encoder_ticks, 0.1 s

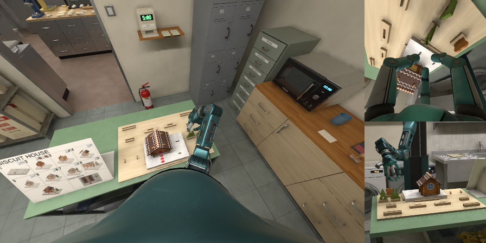R joints 21 27 93 38 -93 156, 531 -67 162, -7 29 -96, -94 -34 -3, 30, tips 0 -23 152, 20 12 152, -20 12 152. Torso joints 754. Base. Camera 104 -2 820, 59 -1 -81, -2 -100 0
2292,2354,3105,2476,993,3822,30,0,-23,152,20,12,152,-20,12,152,754,0,0,2048

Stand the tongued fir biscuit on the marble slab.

2339,2376,2994,2500,1054,3780,29,0,-23,152,20,12,153,-21,12,152,754,0,0,2048
